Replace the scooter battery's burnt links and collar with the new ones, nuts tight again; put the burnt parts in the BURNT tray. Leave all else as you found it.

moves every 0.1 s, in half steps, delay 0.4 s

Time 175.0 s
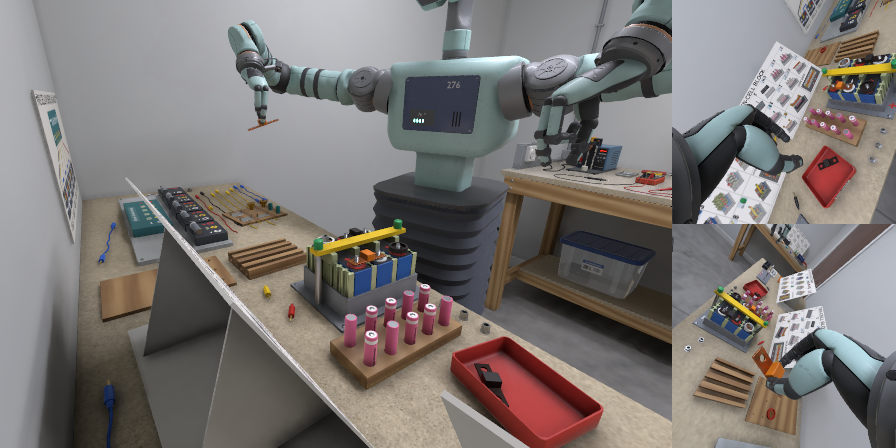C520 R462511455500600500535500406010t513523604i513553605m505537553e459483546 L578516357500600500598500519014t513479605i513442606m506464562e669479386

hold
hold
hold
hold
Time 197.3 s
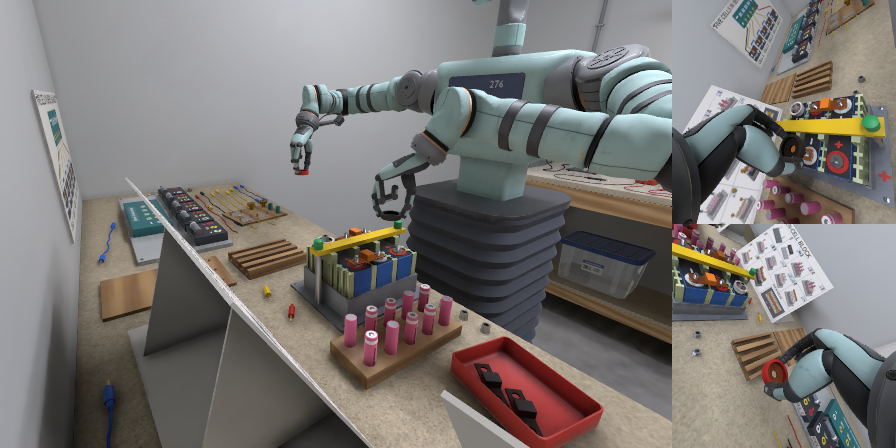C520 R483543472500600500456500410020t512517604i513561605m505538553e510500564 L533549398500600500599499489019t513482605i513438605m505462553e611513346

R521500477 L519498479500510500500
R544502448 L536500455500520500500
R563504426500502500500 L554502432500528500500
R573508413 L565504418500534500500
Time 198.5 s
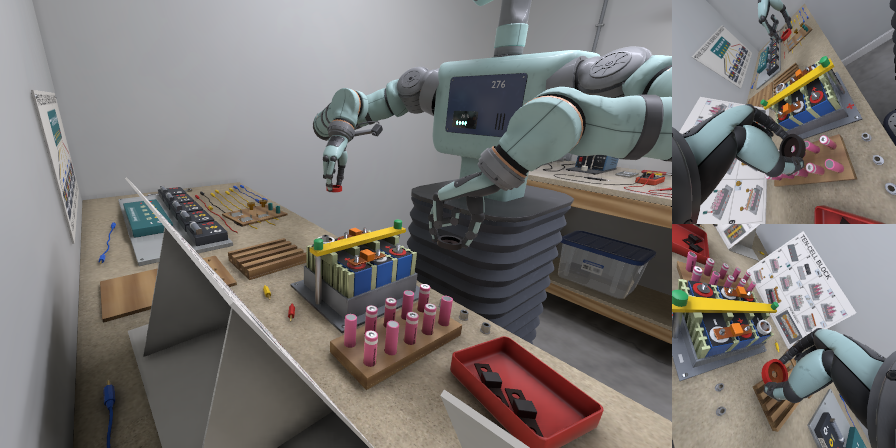C520 R507547441500600501454500411020t512517604i513561605m505538553e496520531 L554551369500600500586500449019t513482605i513438605m505462553e644503341

R573516413498502498500 L531578465500518498500
R567524422498504498500 L512590490500506498500
R542536452 L504578502
R517542485 L502556504
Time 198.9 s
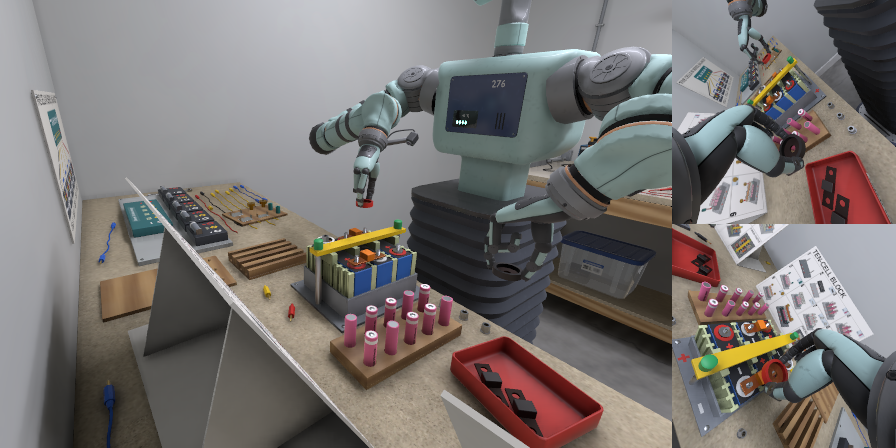C520 R524550420499600501452500412020t512517604i513561605m505538553e497527502 L568555351499600500568501427019t513482605i513438605m505462553e653501342

R504528502 L500526506
R498510504 L498504506
L500498504498500500500
R500498502t503517496
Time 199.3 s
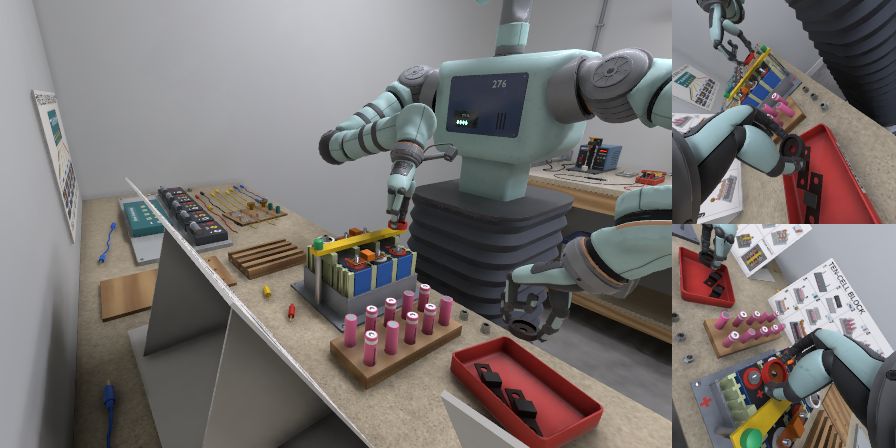C520 R537556403500600501450501413020t512517604i513561605m505538553e505530482 L572573345500600501562501422019t513482605i513438605m505462553e652511344

hold
hold
hold
hold
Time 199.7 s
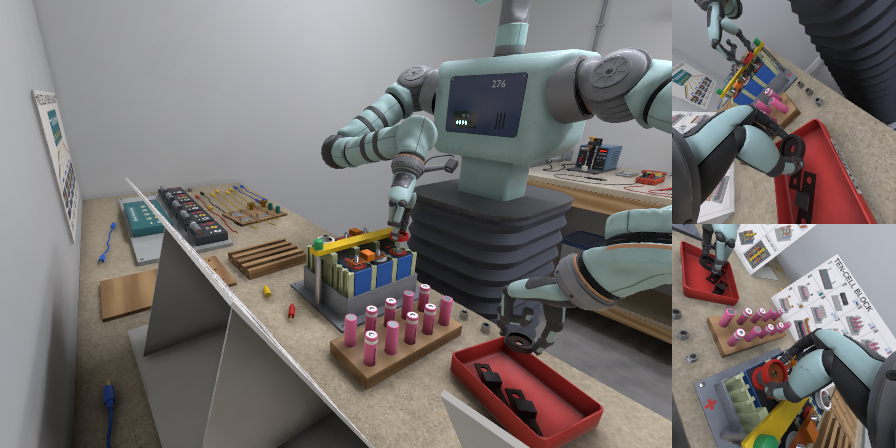C520 R538560403500600500451500413020t512517604i513561605m505538553e507533483 L572577346500600500562500421019t513482605i513438605m505462553e651514345

R498498506 L498494504
R498498506t500517496 L498494504
L498496504
hold
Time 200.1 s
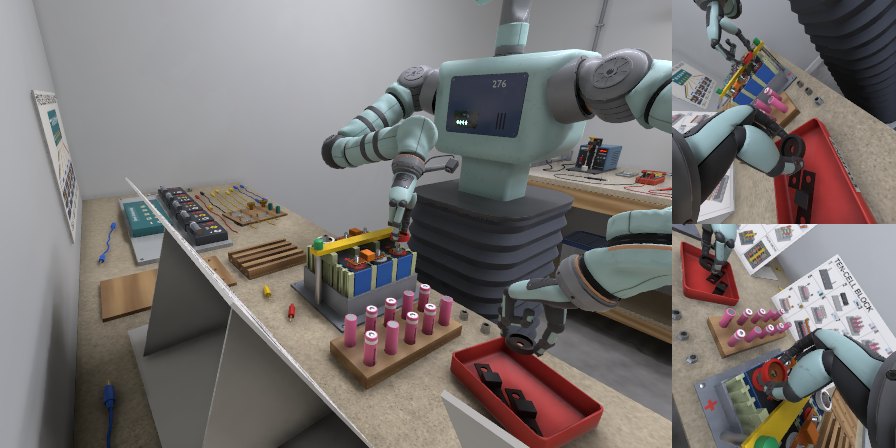C520 R538560403500600500451500413020t514517604i513561605m505538553e507533483 L572577345500600500562500422019t513482605i513438605m505462553e651514345

hold
R500502502498500504500 L506514506
R502508500498500506500 L508530506500498500500
R502508500 L506538504
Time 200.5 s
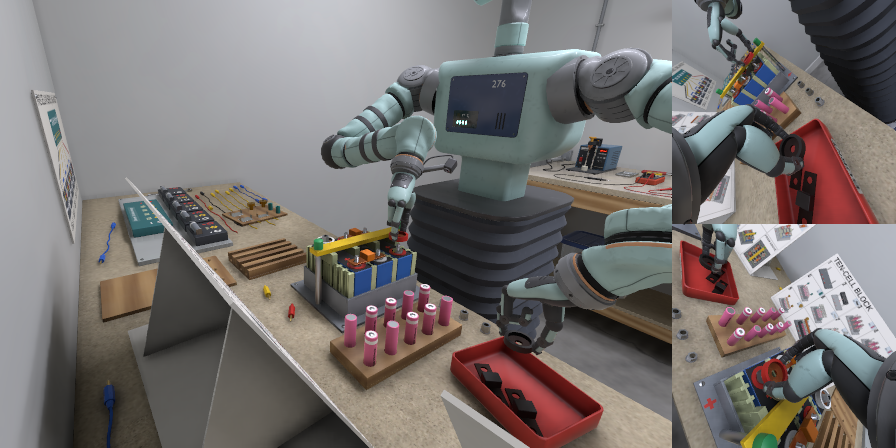C520 R538561403500600500450500413019t513517604i513561605m505538553e507533483 L572577346500600500562500421019t513482605i513438605m505462553e651514345

R500506502 L504538504
R500506502 L502534504
R500506504 L502526502t503483496
R500506504 L500522504
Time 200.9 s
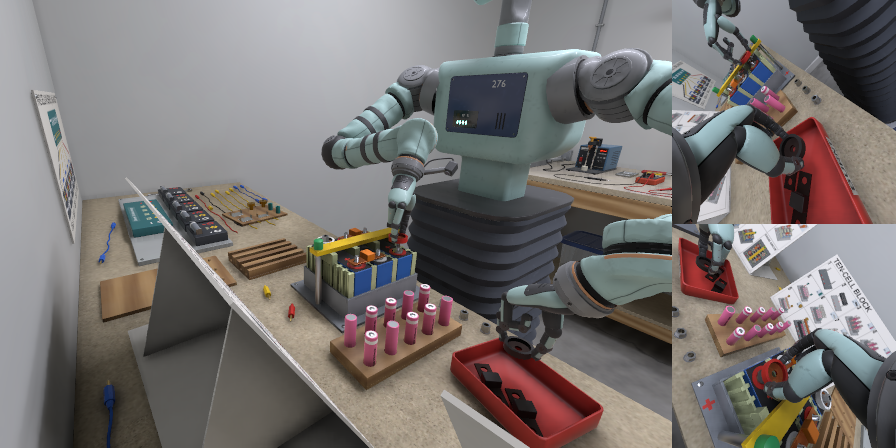C520 R538561403498600500450499413019t513517604i513561605m505538553e507533483 L572579346500600500562500422019t513482605i513438605m505462553e651516345

R500506504 L500516504t502487497i501513497
R500506502 L500508504t499495499i500504499
R500506502 Lt499500500i500499500
R500506504 Lt499501500
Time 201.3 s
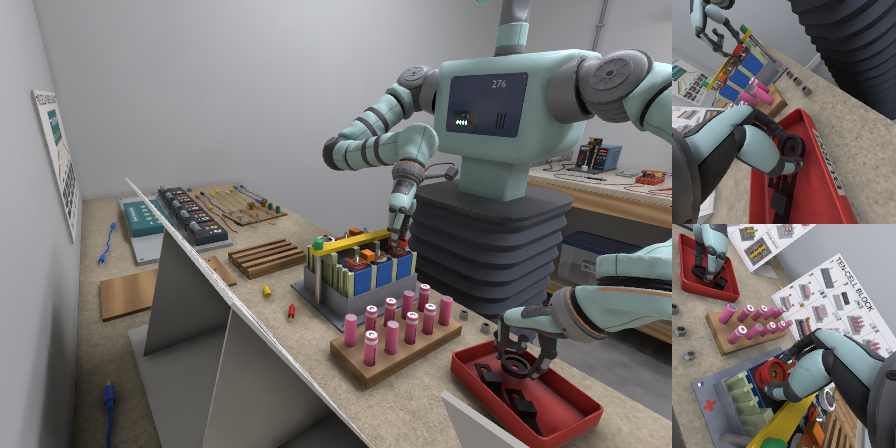C520 R538564403498600500451498413019t513517604i513561605m505538553e508534484 L573589346500600501563500422019t513482605i513438605m505462553e650520347

R500504504 L502496502500502500500t500502500i501499500
R500502502 Lt500503500i501498500
L500496502498498500500t499507500i500495500m500500501
L500492502t500506500m500501505
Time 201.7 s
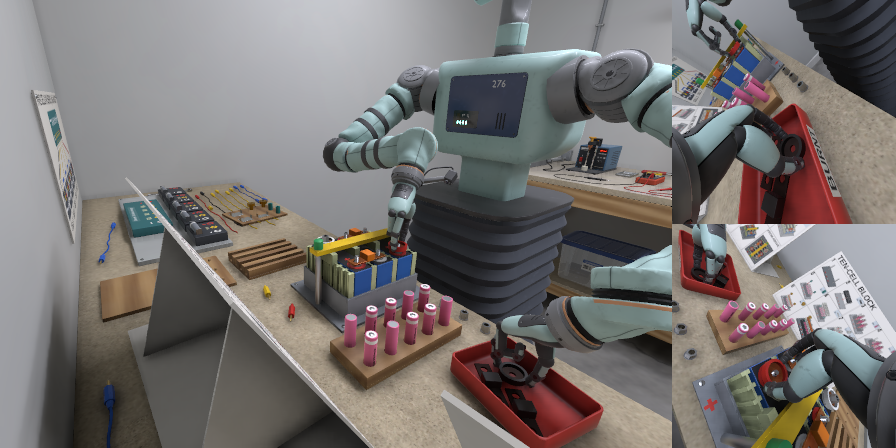C520 R538566403498600500450498413019t513517604i513561605m505538553e508535484 L573592346500600500563500422021t514483605i512437605m505462553e650522348

L500490502t500504500i500498500m500502506
L500484502t500501500m500501506
L500480502m500500505
L500486502
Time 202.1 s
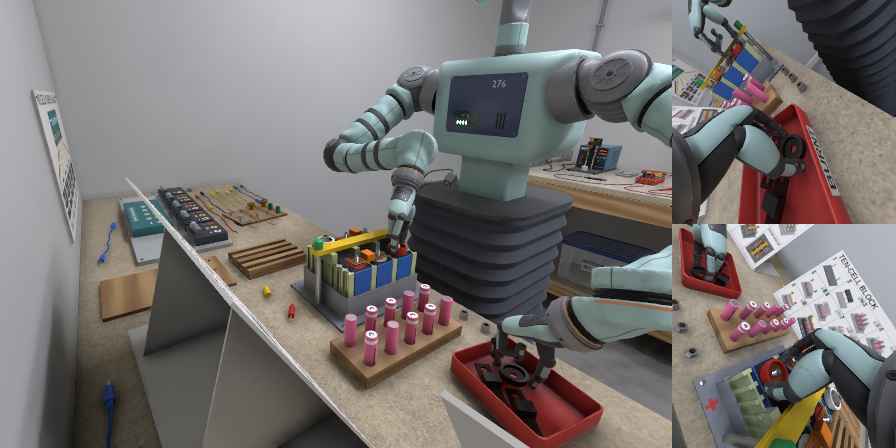C520 R538567403498600500450498413019t513517604i513561605m505538553e508535484 L573591346500600500562500422025t513486605i513434605m505462553e650522348

hold
Lm500500501
hold
hold
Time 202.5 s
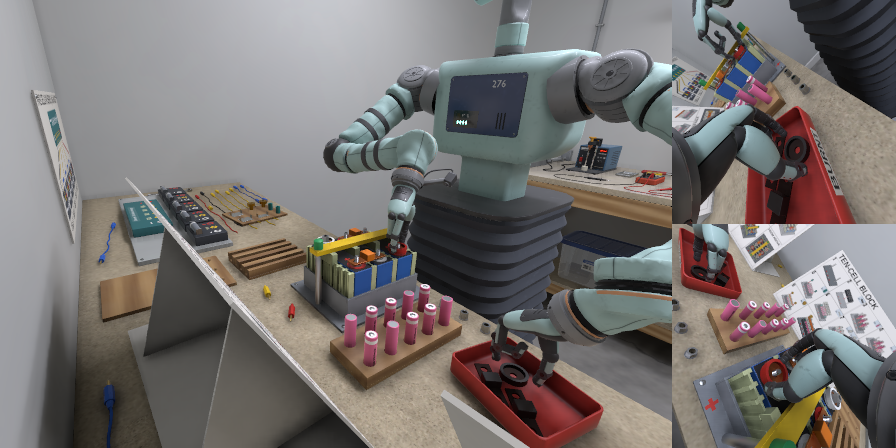C520 R538567403498600500450498413019t513517604i513561605m505538553e508535484 L573589346500600500563500422029t513490605i513432605m505464560e651521347

hold
Rt500508499i501492499 L500472504
Rt500499500i500499500 L500442504
Ri500501500 L500418502
R500498504500502500500t500499500i500502500 L500400504
Rt500498500i500502500 L500392512
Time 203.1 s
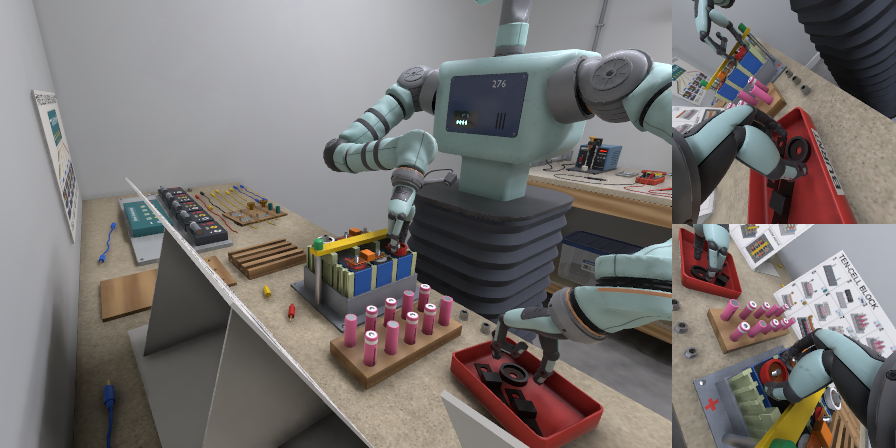C520 R538567403498600500450498413020t513517604i513561605m505538553e508535484 L573588346500600500563500422029t513490605i513432605m505464562e651520347

R502498504500498500500t500497500i500502500 L501396526502500500500t500497500i500503500
R500494504t500495500i500505500m500499503 L502426560502494500500t500492500i500508500
R500490502m500499506 L501460592502488500500t500498500i500502500
R502482502m500499507 L502490604502486500500t500492499i500507499m500500499
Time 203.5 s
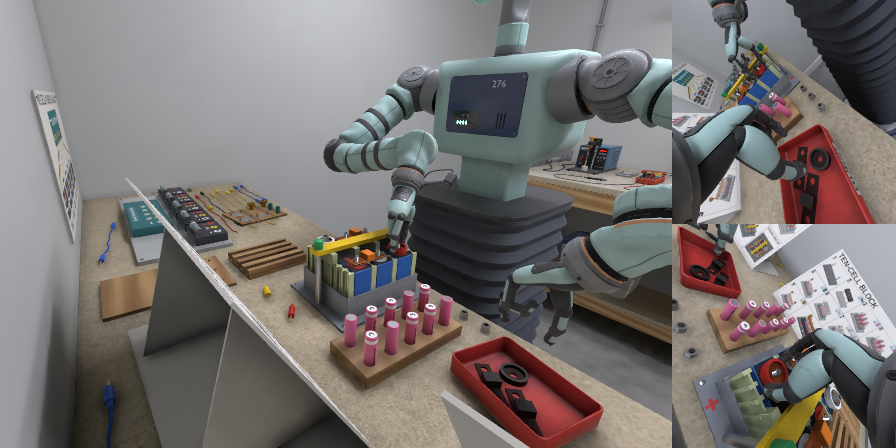C520 R538567403498600500450499414023t513515604i513563605m505538553e508535484 L573569346500600499563499422029t513490605i513432605m505464562e654511344

R502472502m500500505 L502518602502486500500t500497500i500504500m500500501
R500458502m500500504 L501556574t500496500i500505500
R498444504t500504500i500497500 L502586542t500499500i500501500m500500501
R490426512t500506500i500495500m500500502 L501600518t500491498i500508498m500500498
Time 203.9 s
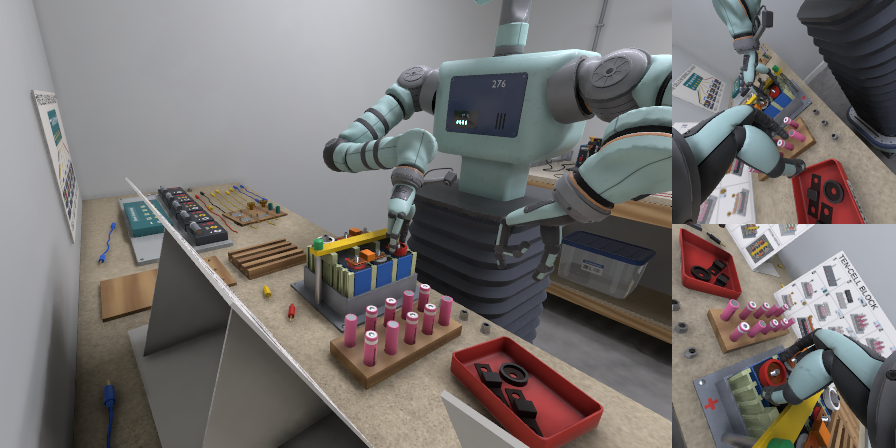C520 R538566403498600500451499413028t513511604i513567605m505537556e508535484 L573556358500600499566499425022t513485605i513437605m505464562e658500344

R481416525500496500500 L500598508t500498500i500501500m500499500
R464436545500478500500t500504500i500495500 L500578504t500494499i500506499m500500499
R446464566500460500500t500504500i500495500 L500554504t500502501i500497501m500500501
R437484580500452498500i500495500 L500526506498498500500
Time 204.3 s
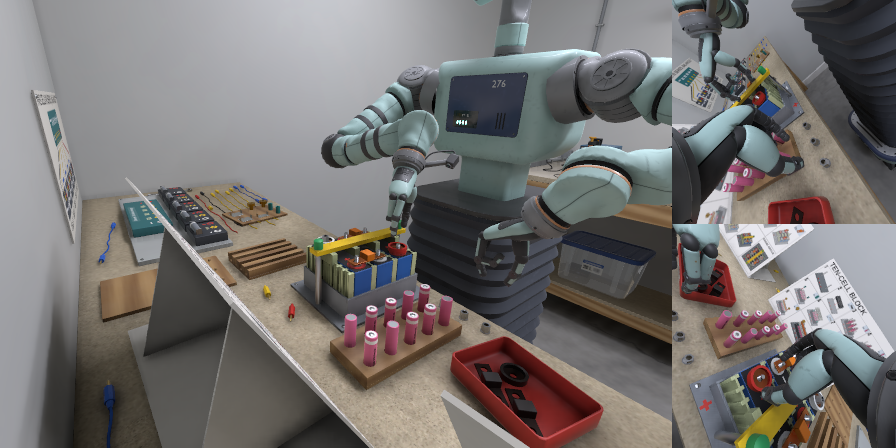C520 R537556403498600500451499413027t513511604i513567605m505536562e507532482 L574570374500600500571500430016t513481605i513441605m505464563e658508345

R431494585500452498500t500504500e481500629 L500506504
R431498585502454500500t500502500i500497500e492498624
R431498583502456500500t500507499i500492499m500500498e500488616
R431498581502456500500t500501500i500499500m500501500e506482606
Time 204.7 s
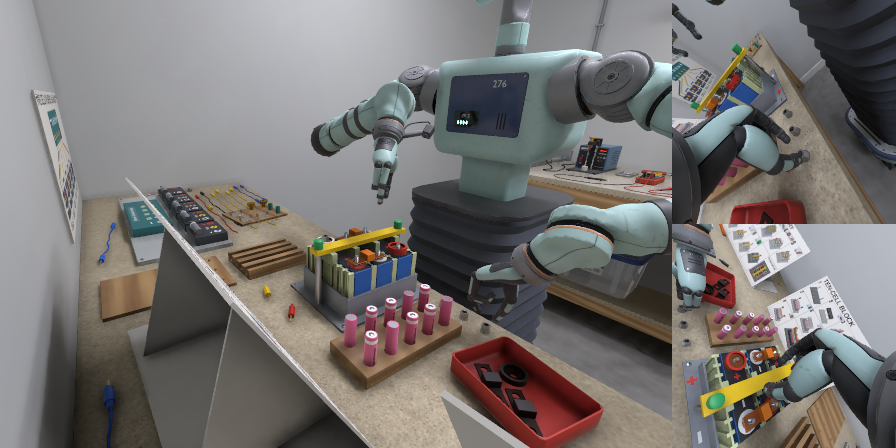C520 R528544414498600499470499405019t513517604i513561605m505536562e499526493 L574587375500600501571500430011t513477604i513444605m505464562e657520348

R431498581502456500500i500502500m500500501e509478592
R433498580502456498500m500500501e511478576
R437498576500458498500
R448500562500466500500
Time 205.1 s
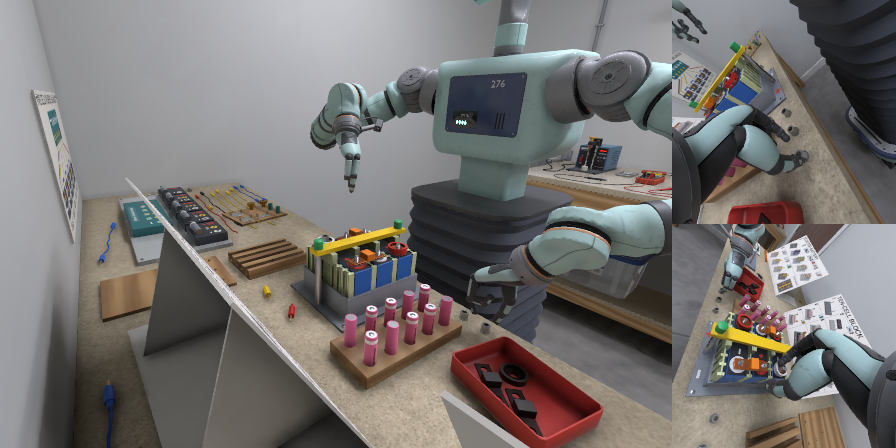C520 R512544433499600499505499400012t513522604i513555605m505536561e496525521 L574587375500600500572500430013t513479605i513442605m505464562e657520349

R464500543502474500500i499500500
R483498523
R496498508502496502500
hold
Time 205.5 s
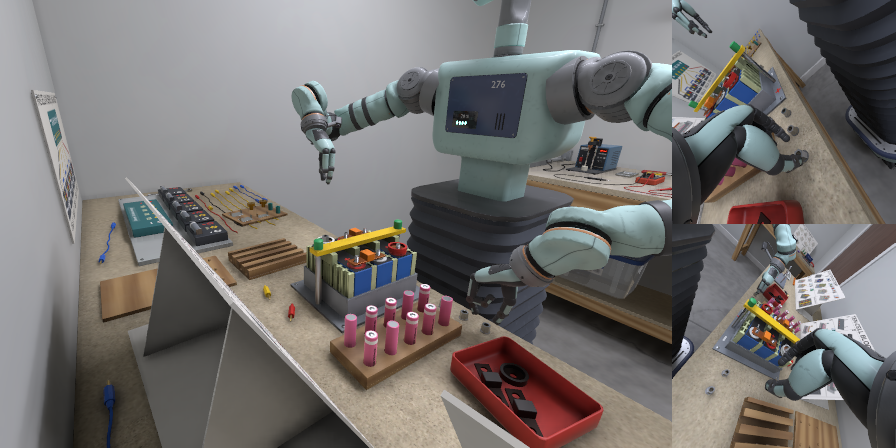C520 R498544449500600499536499407015t513520604i513558605m505537562e499520538 L574587375500600500572500430013t513479605i513442605m505464562e657520349

hold
hold
hold
R502498500 L502498500
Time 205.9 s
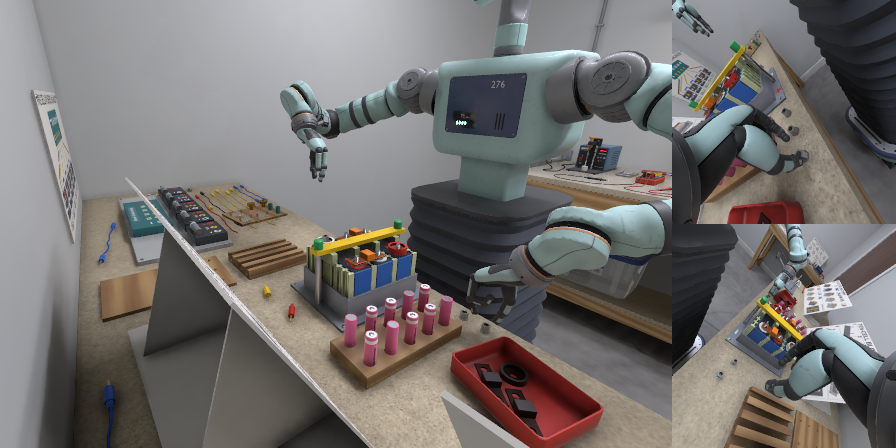C520 R494544454500600500545500410015t513520604i513558605m505536562e499518542 L574587375500600500572500430013t513479605i513442605m505464562e657520349

R504500498
hold
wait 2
L504504498
L506510496500502500500t500498500i500502500
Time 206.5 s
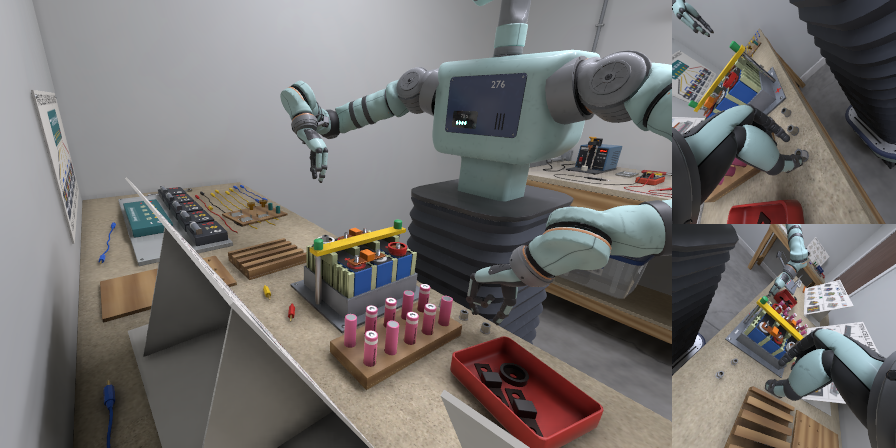C520 R495544453500600500544500410015t513520604i513558605m505536562e499518541 L574587375500600500572500430013t513479605i513442605m505464562e657520349

L504512498t500496499i500503499
L502514500500502500500t500490498i500508498m500500498
L502512500t500498500i500501500m500499500
L502508500t500495499i500505499m500500499
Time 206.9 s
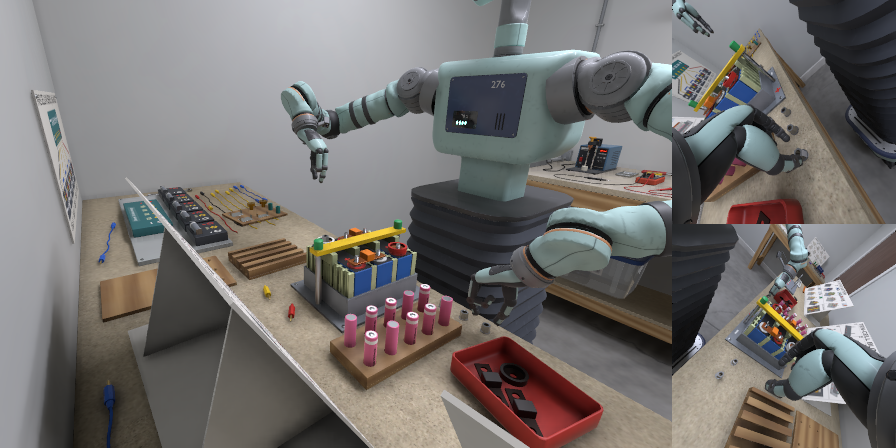C520 R495544453500600500544500410015t513520604i513558605m505536562e499518541 L574587374500600500572500430013t513479605i513442605m505464562e657520349

L502504502498502502500t500505501i500497501m500500501
hold
L500498502500502500500
hold
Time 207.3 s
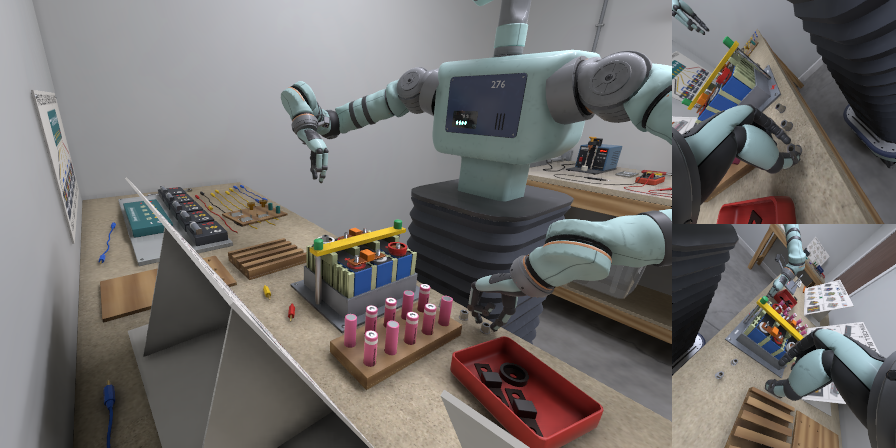C520 R495544453500600500544500410015t513520604i513558605m505536562e499518541 L574591374500600500570500429005t513473604i513447604m505464561e657522349

Lt500495500i500503500
hold
Lt500494500i500504500
Lt500495500i500504500
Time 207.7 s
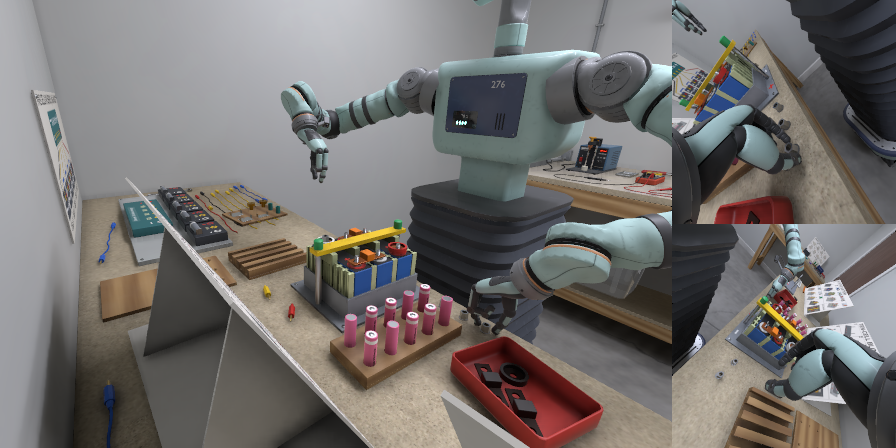C520 R495544453500600500544500410015t513520604i513558605m505536562e499518541 L574592374500600500570500428010t513477604i513444605m505464562e657523350

Li500504500
Lt500498499i500502499
Lt500492497i501507497m500500499
Lt501486494i502513495m500500497
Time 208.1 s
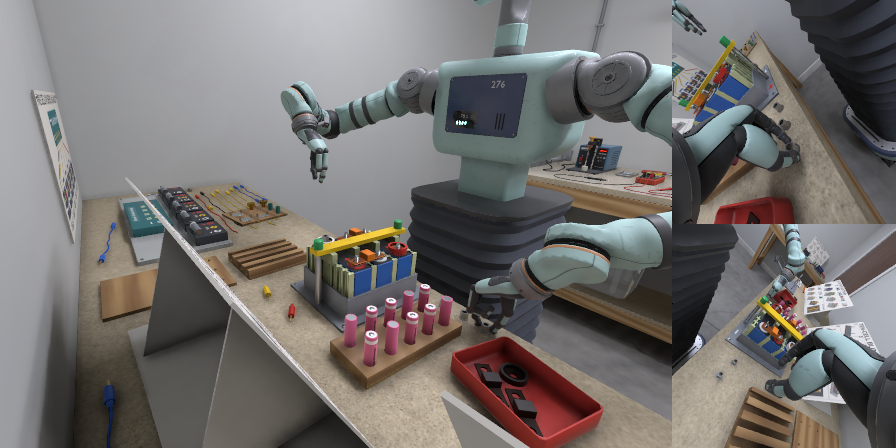C520 R495544453500600500544500410015t513520604i513558605m505536562e499518541 L574592374500600500569500428004t513472605i513447605m505464562e656523350

Lt501484494i502514495
Lm500500497
Lt502486495m500500497
hold
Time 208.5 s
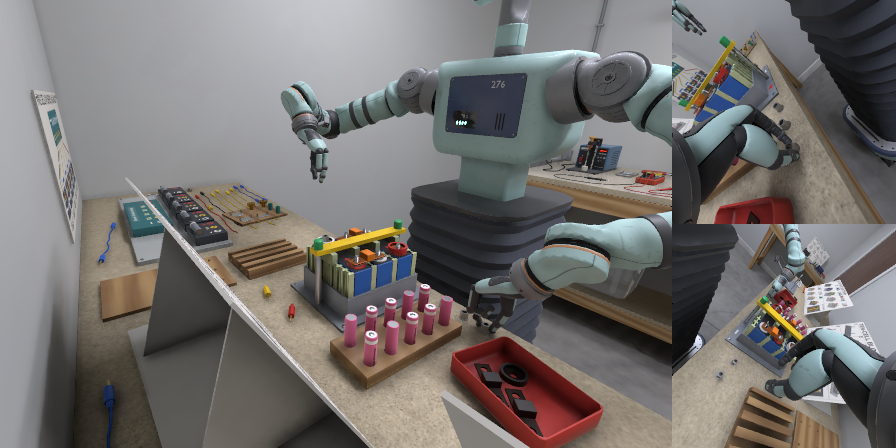C520 R495544453500600500544500410015t513520604i513558605m505536562e499518541 L574592374500600500569500428001t513470604i513449605m505463562e656523350

Lm500500497
L502484500
L502458500
L502428502m500500498
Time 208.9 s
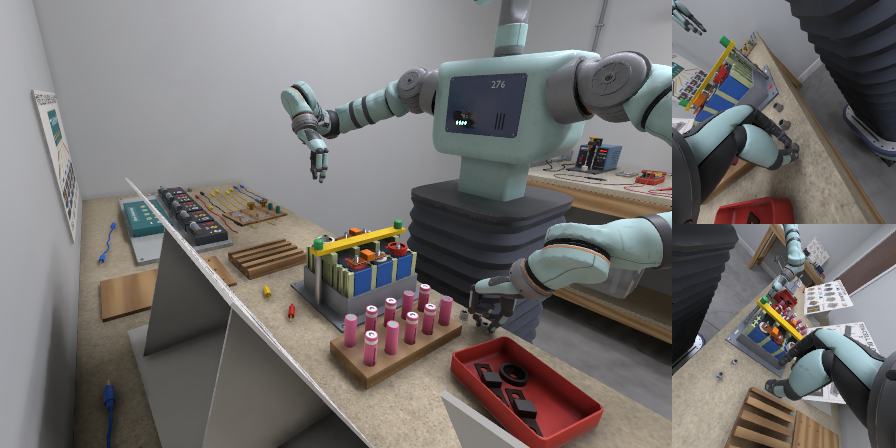C520 R495544453500600500544500410015t513520604i513558605m505536562e499518541 L574592374500600500569500428001t513469604i513449605m505463558e656523350

L500402502
L498388504
L494384508m500499498
L479402519502488500500
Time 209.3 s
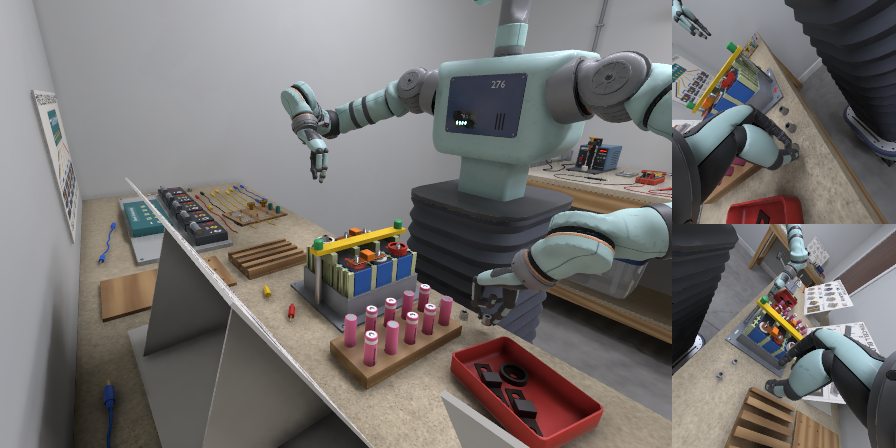C520 R495544453500600500544500410015t513520604i513558605m505536562e499518541 L574586374500600500569500428001t513469604i513449605m506463555e657520349

L455434536502468500500
L436464552500454500500
L424486565500446500500
L418496569502444500500
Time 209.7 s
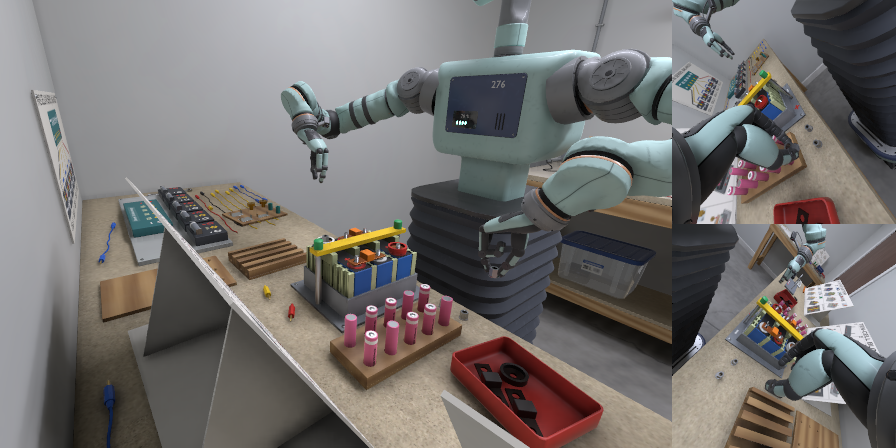C520 R495544453500600500544500410015t513520604i513558605m505536562e499518541 L573562375500600499571500429001t513469604i513449605m506463553e658506344

L415496571502442502500e380574514
L418498567500442502500e375572529
R502496502 L428500561498444502500
L446510546498452502500
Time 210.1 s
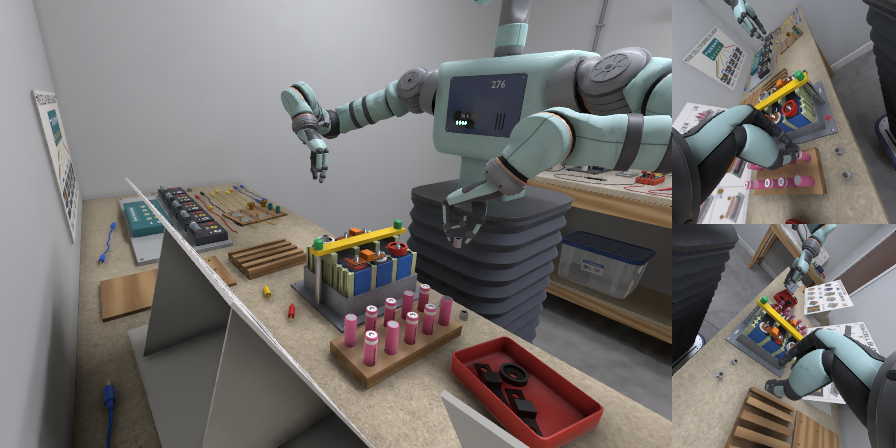C520 R495544453500600500544500410015t513520604i513558605m505536562e499518541 L558556387501600500591499458001t513469604i513449605m506462553e646508342

L469528529500466502500
L487530514500480502500
L498516504
L504504500500498500500
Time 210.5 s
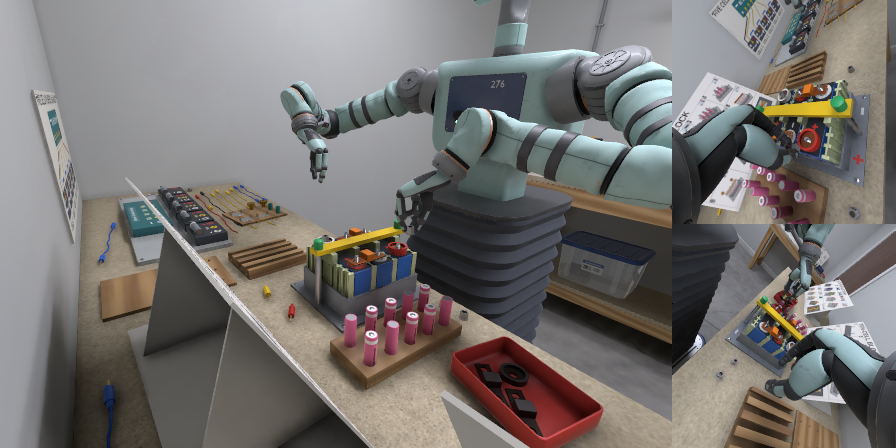C520 R495544453500600500544500410015t513520604i513558605m505536562e499518541 L541556400501600500600499499001t513469604i513449605m506462553e619522347

hold
hold
hold
L504500500
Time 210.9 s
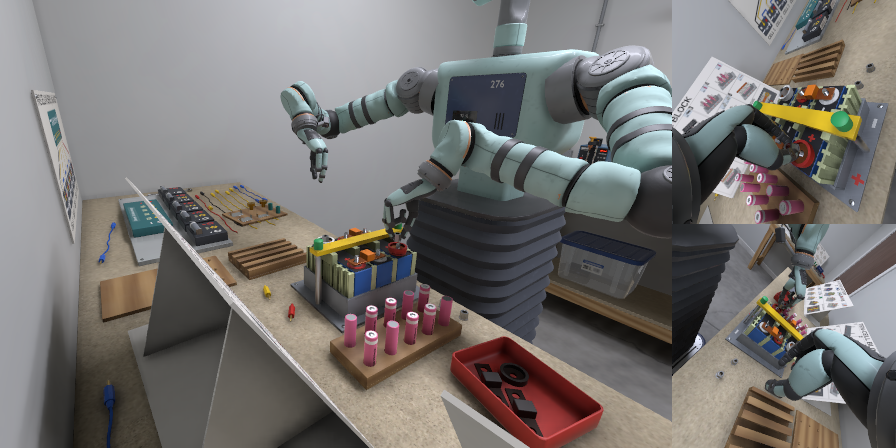C520 R495544454500600500544500410015t513520604i513558605m505536562e499518541 L538562403500600500599500513001t513469604i513449605m506462553e612528352

L506502500
L506504500
L504506500
L502506500
L502504500
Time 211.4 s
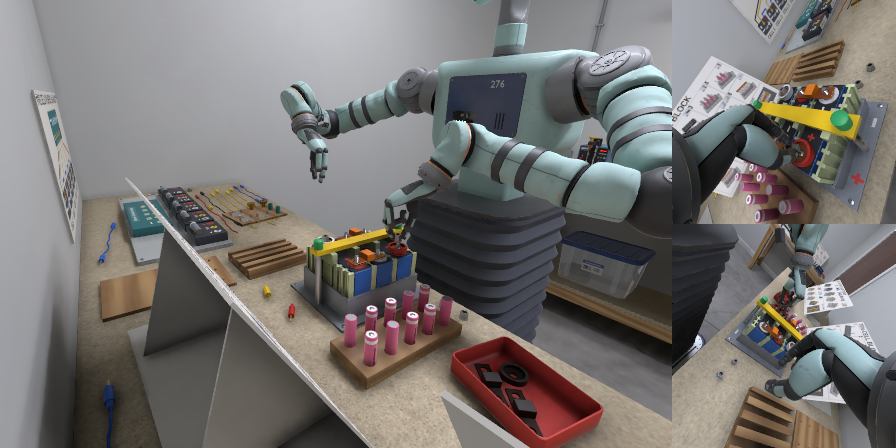C520 R495544453500600500544500410015t513520604i513558605m505536562e499518541 L538562403500600500599500513001t513469604i513449605m506462553e613529352

L502502500
L502502500
L502502500
L502500500500506500500
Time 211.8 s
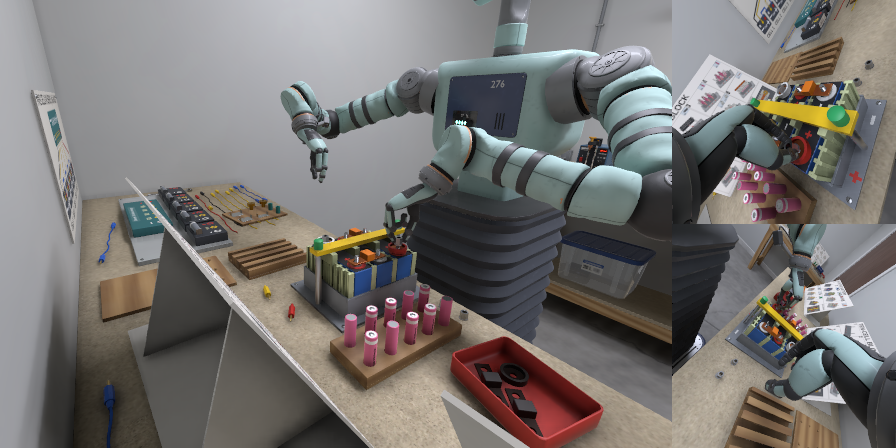C520 R495544453500600500544500410015t513520604i513558605m505536562e499518541 L538564403500600500599500513001t513469604i513449605m506462553e613530353

L502500500500546500500
L504500500500590500500
L504500500500610500500
L502500498500612500500e491450478
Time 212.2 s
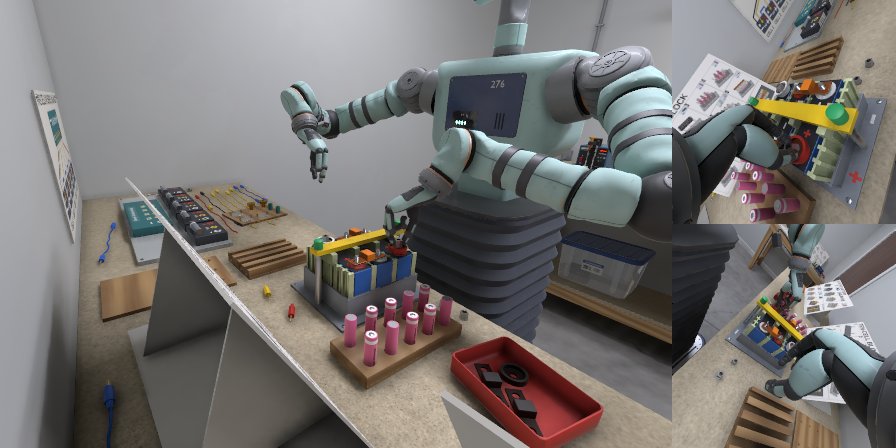C520 R495544453500600500544500410015t513520604i513558605m505536562e499518541 L538565403500600500599500513001t513469604i513449605m506462553e614530353

L500500498502610500500t501487495i503515494
L500500498502610500500
L500498500502612500500
L502498500502614500500
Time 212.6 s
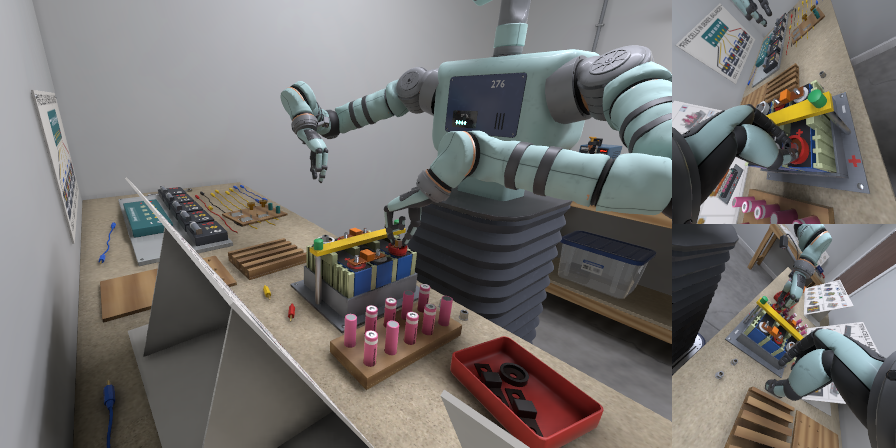C520 R495544453500600500544500410015t513520604i513558605m505536562e499518541 L538565403501600499590499457001t513469604i513449605m506462553e617521347

L502498500500614500500
L502498502500604500500
L502498502500568500500
L502498500500528500500
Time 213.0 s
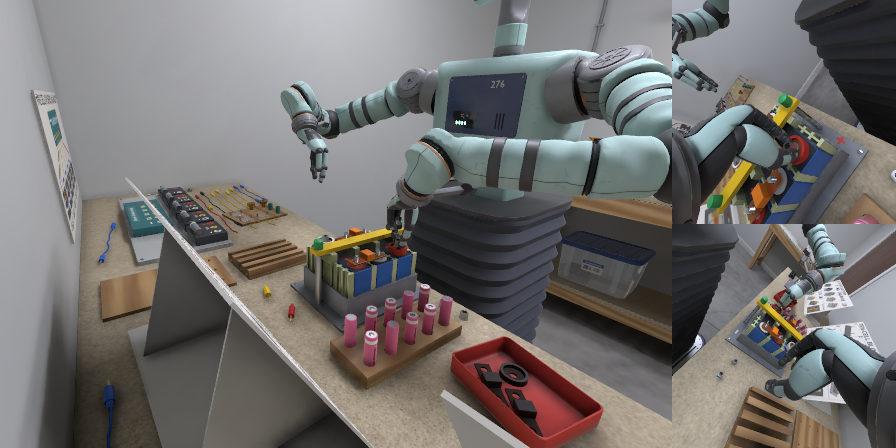C520 R495544454500600500544500410015t513520604i513558605m505536562e499518541 L538565403500600499528499404001t513469604i514449605m506462553e607515348

L504498500498508500500
hold
hold
hold
